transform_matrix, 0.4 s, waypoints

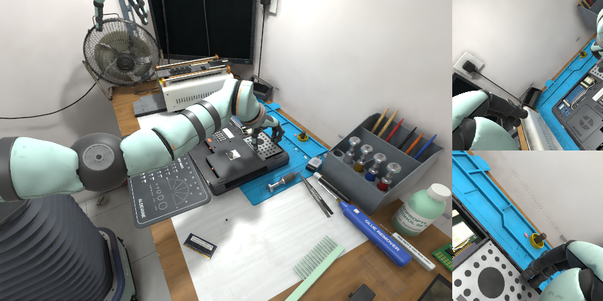R 775 -219 50, 0 -3 -100, 100 -2 0, 48, tips 13 10 105, 17 71 106, 4 71 105. L 523 22 343, 0 0 -100, -100 0 0, 81, tips 13 10 103, 18 -89 104, 3 -90 105. Camera 449 -592 477, 35 64 -68, 87 -49 -2
right matrix: 0.024 1.000 0.000 0.775 0.999 -0.024 -0.027 -0.219 -0.027 0.001 -1.000 0.050; gripper: 0.048; thumb: 0.013 0.010 0.105; index: 0.017 0.071 0.106; middle: 0.004 0.071 0.105
left matrix: 0.000 -1.000 -0.002 0.523 -1.000 0.000 0.001 0.022 -0.001 0.002 -1.000 0.343; gripper: 0.081; thumb: 0.013 0.010 0.103; index: 0.018 -0.089 0.104; middle: 0.003 -0.090 0.105

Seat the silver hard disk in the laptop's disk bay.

right matrix: 0.023 1.000 -0.001 0.776 1.000 -0.023 0.003 -0.217 0.003 -0.001 -1.000 0.045; gripper: 0.050; thumb: 0.013 0.008 0.105; index: 0.018 0.071 0.106; middle: 0.004 0.070 0.105
left matrix: 0.000 -1.000 -0.001 0.523 -1.000 0.000 0.001 0.022 -0.001 0.001 -1.000 0.343
